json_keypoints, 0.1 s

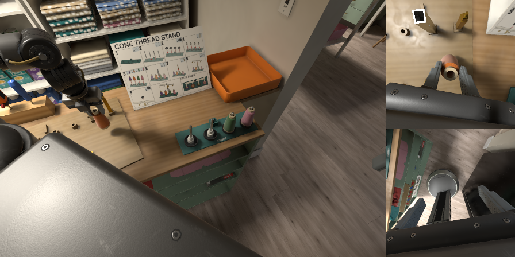R 363 -221 1269, 0 0 -100, 0 -100 0, 110. L 330 585 1002, 16 13 -98, 65 -76 0, 36. Base. Head 29 54. Camera 115 36 1525, 51 29 -81, 49 -87 0
{"right": {"points": [362.7, -221.0, 1388.9, 362.8, -155.9, 1269.0, 362.8, -285.9, 1268.9]}, "left": {"points": [311.4, 569.7, 1119.7, 348.3, 564.1, 1002.3, 311.7, 606.7, 1002.2]}, "base": [0.0, 0.0, 0.000], "head": [0.511, 0.946]}

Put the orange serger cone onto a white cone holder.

{"right": {"points": [362.0, -221.7, 1389.0, 362.2, -156.5, 1269.1, 362.2, -286.5, 1268.9]}, "left": {"points": [365.0, 543.1, 1135.4, 398.7, 541.8, 1017.9, 368.8, 577.0, 1018.1]}, "base": [-0.1, 0.0, 0.000]}
